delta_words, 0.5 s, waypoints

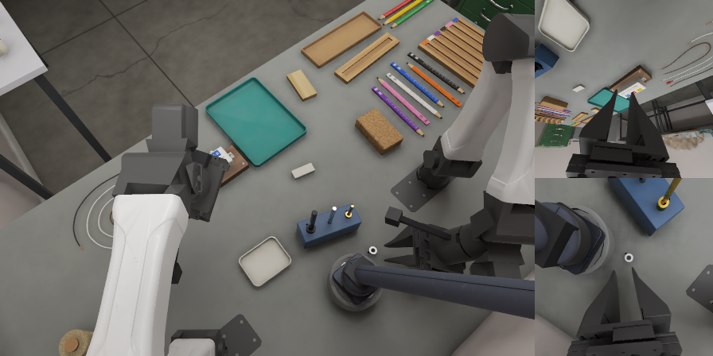R 214 715 189, -41 91 5, 13 0 99, 26. L -136 608 238, 4 92 39, -95 -9 31, 22. Camera 1557, -2 90 44, 100 3 0

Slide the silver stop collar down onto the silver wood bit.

R left 22 down 21 away 15 tipaway 1 ccw 2
